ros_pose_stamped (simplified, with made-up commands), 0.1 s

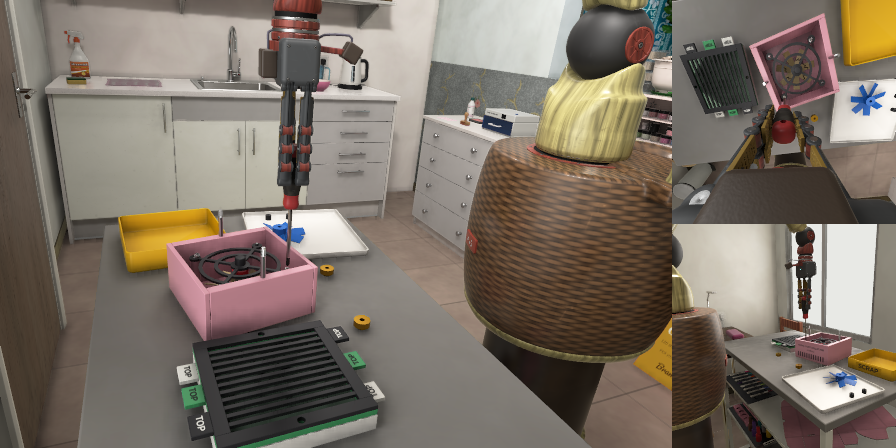R 550 165 244, 0 0 -100, 26 -97 0, 29. Camera 510 848 434, -4 -93 -37, -100 2 7
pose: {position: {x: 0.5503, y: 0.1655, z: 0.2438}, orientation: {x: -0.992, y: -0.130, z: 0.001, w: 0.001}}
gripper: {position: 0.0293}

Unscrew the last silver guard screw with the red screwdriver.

pose: {position: {x: 0.5507, y: 0.1653, z: 0.2436}, orientation: {x: -0.992, y: 0.129, z: 0.002, w: 0.005}}
gripper: {position: 0.0206}
